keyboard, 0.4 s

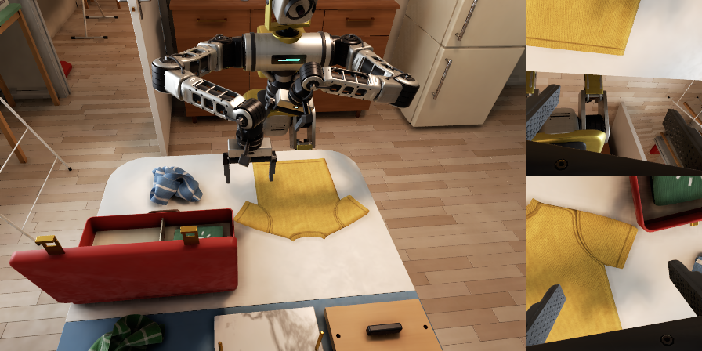R -16 678 714, 0 100 0, -99 0 -11, 110. L 76 640 927, -33 91 25, -94 -31 -13, 110. Base. Camera 841, 2 68 73, 100 -3 0

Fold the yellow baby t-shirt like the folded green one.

L> a29 f20 w13 k7 l11
